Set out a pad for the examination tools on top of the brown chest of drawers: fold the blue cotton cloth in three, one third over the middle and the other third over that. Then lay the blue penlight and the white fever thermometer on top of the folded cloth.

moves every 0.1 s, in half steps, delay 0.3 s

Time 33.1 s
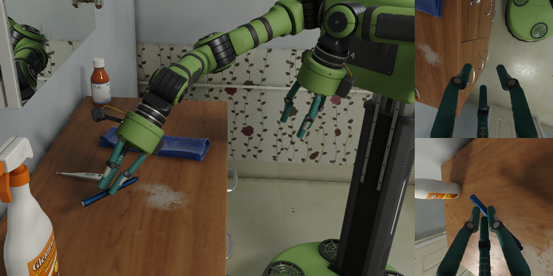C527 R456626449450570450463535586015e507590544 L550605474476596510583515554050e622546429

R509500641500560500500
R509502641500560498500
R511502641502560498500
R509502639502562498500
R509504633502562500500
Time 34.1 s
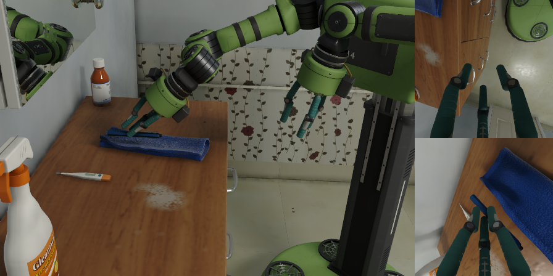C527 R459625507429570506543536583015e501597572 L550605474476596510583515554050e622546429

R501544510
R500526502
hold
hold
hold
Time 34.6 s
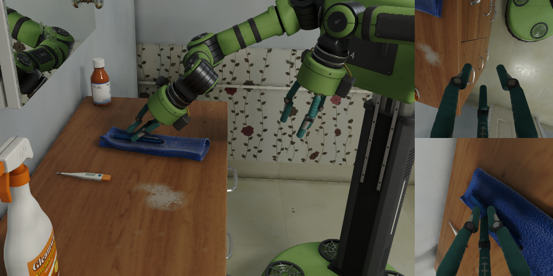C527 R460634516431571514553536577015e503600577 L550605474476596510583515554050e622546429

hold
R500502500500500500521
hold
hold
hold
R500486500
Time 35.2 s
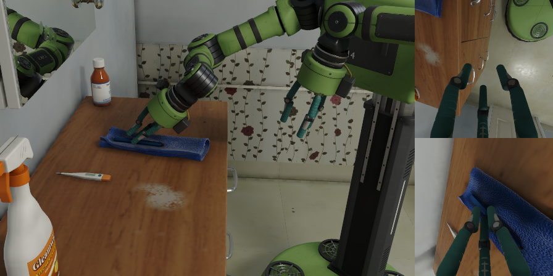C527 R460636516431571514553536577015e503601577 L550605474476596510583515554050e622546429

R500462500
R495438490500500500505
R486426475
R470436449500498498511
R454458424500494496500
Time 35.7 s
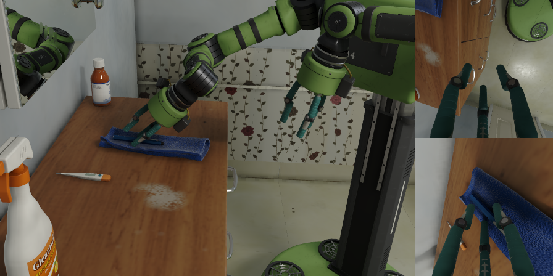C527 R460634516431571514553536577036e503600577 L550605474476596510583515554050e622546429

R442480403500494494505
R436492393498492494500
R436500393498492494507
R440506397498492494500
R447516409498492496500
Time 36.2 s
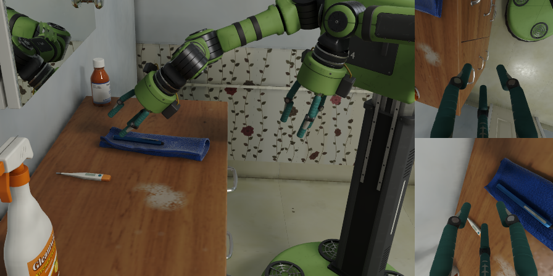C527 R453622504432572513552534578054e501594565 L550605474476596510583516554050e622546429

R456530426
R468544447
R480554468
R491548483
R496532496
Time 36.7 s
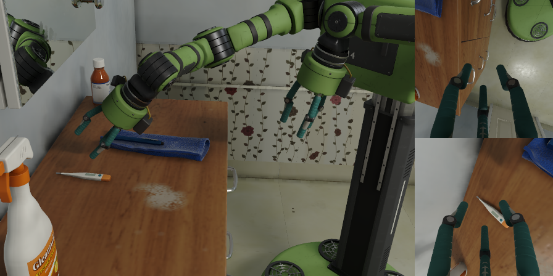C527 R440624483435576510550532581061e508586540 L550605474476596510583516554050e622546429

hold
hold
hold
R494510504500502500500
R491522507500504500494
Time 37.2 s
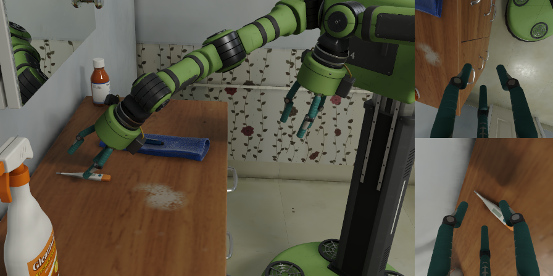C527 R438632479435575509549533581061e513586532 L550605474476596510583515554050e622546429

R491530507
R498530504500502500472
R504524500
R508516499500500500470
R510510499
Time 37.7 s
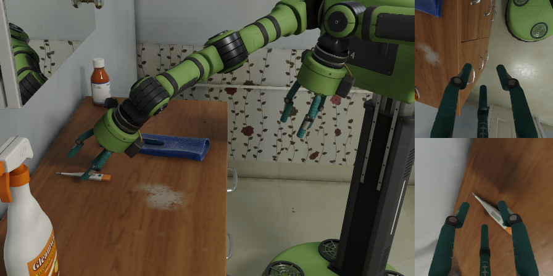C527 R437635480435575510550533580055e514586531 L550605474476596510583515554050e622546429

R508508499
hold
hold
hold
R502498500500500496507
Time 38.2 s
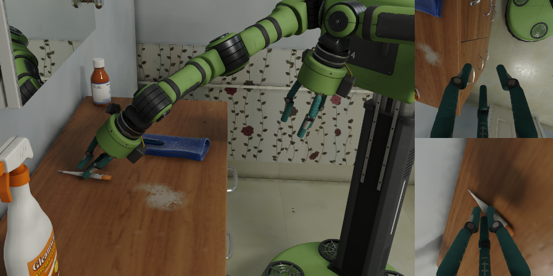C527 R438638480434575510550534580014e515588531 L551604474475596510583516554050e622546429

R500486502500502496537
R494480504500506498500
R487480507500508500500
R492488505
hold
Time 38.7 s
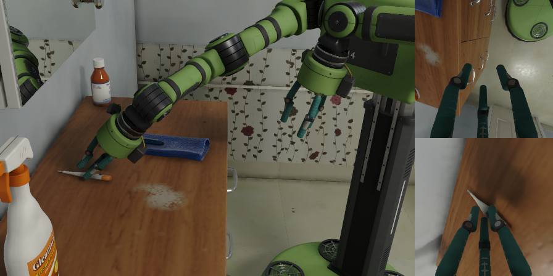C527 R438637480435575510551533580029e515587531 L550605474476596510583515554050e622546429

hold
hold
hold
R511506493500504500493
R521514488500504500490
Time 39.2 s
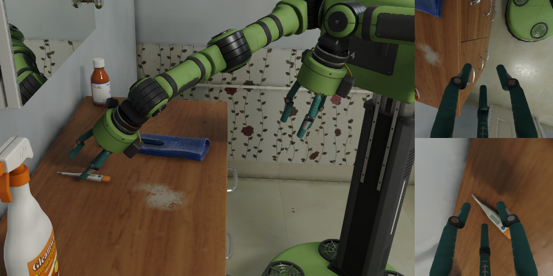C527 R437635481436575513553533578051e516584528 L550605474476596510583515554050e622546429

R521522488500504500500
R512524495
R504518500
hold
hold
